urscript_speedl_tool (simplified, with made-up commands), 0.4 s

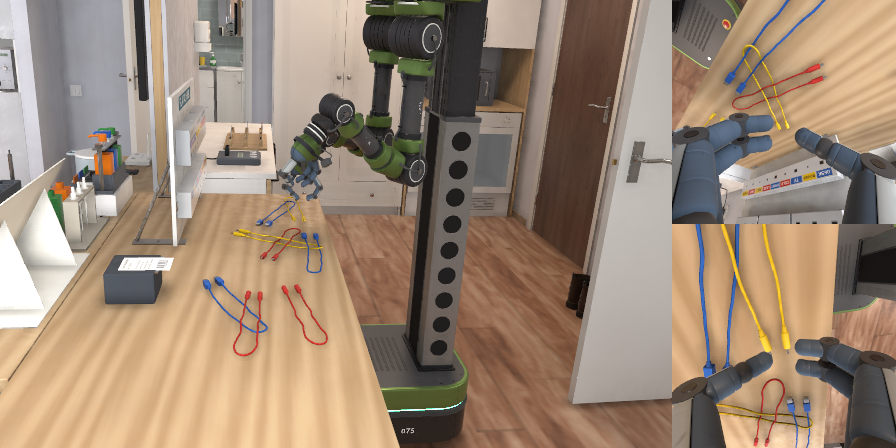R -83 564 1943, 3 100 -8, 100 -2 8, 21, tips 0 -20 130, 12 19 130, -12 18 130. L -92 429 1618, -25 94 23, -68 0 -73, 21, tips 0 19 129, 12 -19 130, -12 -19 130. Base. Camera 1429, 1 31 95, 100 -5 0

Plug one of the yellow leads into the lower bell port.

right: speedl(in_tool([-0.002, 0.000, 0.037, 0.00, -0.01, 0.00]), a=5)
right: rq_move(212)
right: set_thumb([0.000, 0.000, 0.000])
right: set_index([0.000, 0.000, 0.000])
right: set_middle([0.000, 0.000, 0.000])
left: speedl(in_tool([0.000, 0.000, 0.000, 0.00, 0.00, 0.00]), a=5)
left: rq_move(213)
left: set_thumb([0.000, 0.000, 0.000])
left: set_index([0.000, 0.000, 0.000])
left: set_middle([0.000, 0.000, 0.000])
set_base([0.000, 0.000, 0.000])
